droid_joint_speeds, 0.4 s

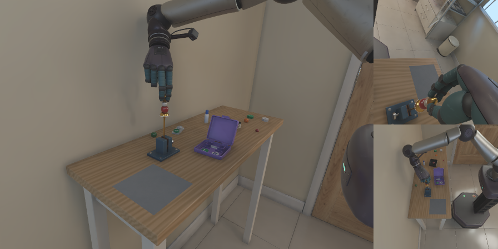R joints 14 58 33 52 2 98 -125, 593 66 186, 0 0 -100, -71 70 0, 8, tips 15 37 124, 23 60 125, 6 59 125, -10 42 56, -22 42 51. Torso joints 716. Base. Camera 189 494 322, 56 -75 -35, -79 -61 5

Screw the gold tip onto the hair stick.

[0.00, 0.01, 0.00, 0.01, 0.00, -0.01, -0.01, 1.00, 0.000, 0.000, 0.000, 0.000, 0.000, 0.000, 0.000, 0.000, 0.000, 0.000, 0.000, 0.000, 0.000, 0.000, 0.000, 0.000, 0.000, 0.000, 0.000]
